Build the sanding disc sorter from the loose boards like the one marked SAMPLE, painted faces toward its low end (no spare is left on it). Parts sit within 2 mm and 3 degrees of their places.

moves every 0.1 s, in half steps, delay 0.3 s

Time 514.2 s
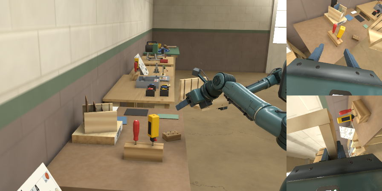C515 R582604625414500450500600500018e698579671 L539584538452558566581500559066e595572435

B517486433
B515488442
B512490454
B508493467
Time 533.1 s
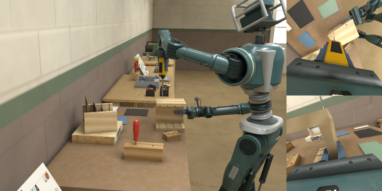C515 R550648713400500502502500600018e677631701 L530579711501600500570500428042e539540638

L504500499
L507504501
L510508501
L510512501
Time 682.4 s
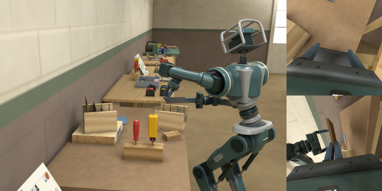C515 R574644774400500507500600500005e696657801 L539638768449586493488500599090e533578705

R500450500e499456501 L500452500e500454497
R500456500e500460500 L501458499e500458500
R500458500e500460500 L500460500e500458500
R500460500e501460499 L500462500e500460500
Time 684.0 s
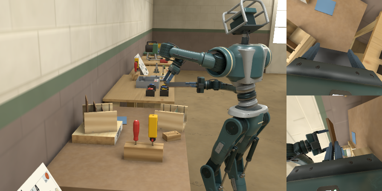C515 R574616774400500507500600500005e697627801 L539610768449586493488500599090e533549706

B500500510
B500500518
B500500525
B500500532
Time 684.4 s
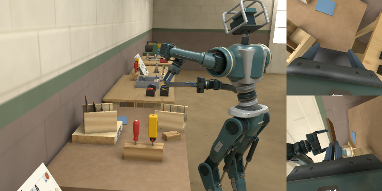C515 R573616774400500506500600500005e696627801 L538610767449585493487500599090e533548705

B499500539
B499500546
B499501553
B500501558
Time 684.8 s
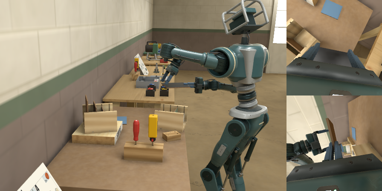C515 R569616767400500498500600500005e690627803 L534610757449586489479500598090e534548696

B500500563
B500500569
B499500573
B499500576
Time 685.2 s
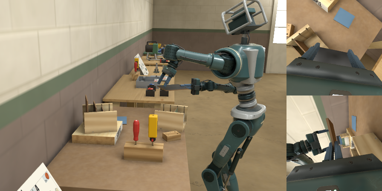C515 R561616751402500482500600500005e676627806 L528610736452586481464500593090e537548677

B499501580
B499501583
B499501585
B499500585
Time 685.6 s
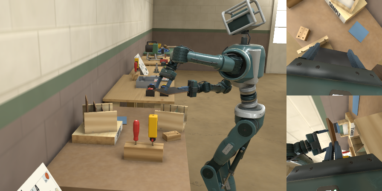C515 R555616732407500464500600500005e655627808 L526610711456586472447500585090e548548652

B499500585
B499500585
B499500585
B499500582
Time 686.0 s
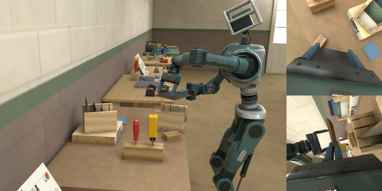C515 R554616702420500439500600500005e631627803 L532610674466586461425500567090e566548626

B500501579
B500501578
B499500573
B499500568
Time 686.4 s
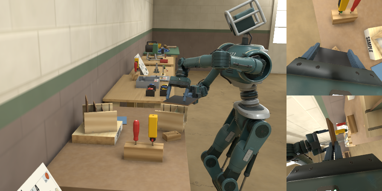C515 R560616676438500422500600500005e610627794 L545610643476586454411500546090e590548605

B499500564
B500501559
B500500553
B500500546
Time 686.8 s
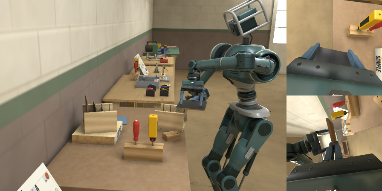C515 R568616658454500411500600500005e593627781 L560610623485586450404500528090e615548593

B499500540
B499501533
B500500526
B500500518
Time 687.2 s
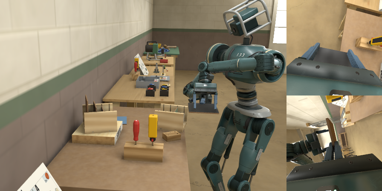C515 R579616642470500405500600500005e582627769 L577610607494586448401500511090e635548587

B500500510
hold
hold
hold
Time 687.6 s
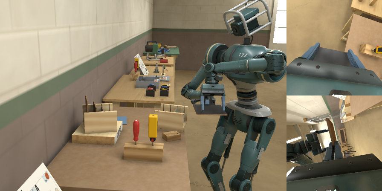C515 R584616637477500403500600500005e578627763 L585610601498586448400500504090e645548585

R492496511503492500500 L496498507504508499470
R482494524506482503500 L490498513510518496500
R463490545510466504500 L483494523517534491500
R449486565514452506500 L477494531523548489500
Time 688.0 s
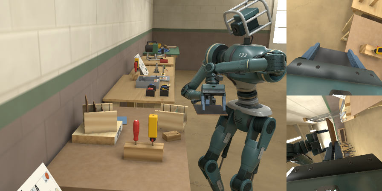C515 R584616637478501403501600500005e578627762 L585610601498586448400501505090e646548585

R439482575517448508500 L475492537525554489500
R439480575514450511500 L475492537525552491500
R437478578513450518500e462364550 L473490538525556494500
R430480585513450524500e482388541 L473490541525562497500
